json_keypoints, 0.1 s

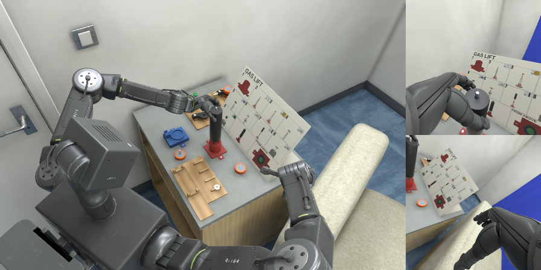R 466 -326 1046, 0 0 -100, 100 0 0, 81, tips 13 -10 103, 18 89 104, 3 90 105, -11 90 102, -24 88 86. L 646 61 983, 27 -61 -75, -92 -40 -1, 65, tips 13 0 105, 20 -78 106, 5 -78 105, -8 -34 55, -18 -33 48. Base. Camera -88 -389 1865, 53 37 -77, 56 -83 -1
{"right": {"points": [466.5, -325.9, 1166.3, 415.8, -325.8, 1046.4, 516.4, -325.7, 1046.1], "thumb": [12.5, -10.3, 103.3], "index": [17.8, 89.0, 104.3], "middle": [3.3, 89.6, 105.3], "ring": [-10.6, 89.9, 102.2], "little": [-23.7, 87.8, 85.8]}, "left": {"points": [613.6, 134.0, 1072.5, 607.2, 44.3, 982.5, 684.9, 78.3, 982.9], "thumb": [12.8, -0.4, 104.7], "index": [20.2, -77.9, 105.6], "middle": [5.2, -77.7, 105.3], "ring": [-8.2, -33.9, 55.4], "little": [-17.8, -33.0, 48.4]}, "base": [0.0, 0.0, 0.000]}

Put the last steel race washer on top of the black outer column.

{"right": {"points": [466.4, -325.7, 1166.3, 415.9, -325.8, 1046.4, 516.5, -325.6, 1046.2]}, "left": {"points": [613.6, 135.0, 1076.8, 607.2, 45.2, 986.7, 685.0, 79.4, 987.2], "thumb": [12.8, -0.1, 104.7], "index": [20.2, -78.1, 105.6], "middle": [5.1, -78.2, 105.3], "little": [-17.8, -33.0, 50.1]}, "base": [0.1, 0.0, 0.000]}
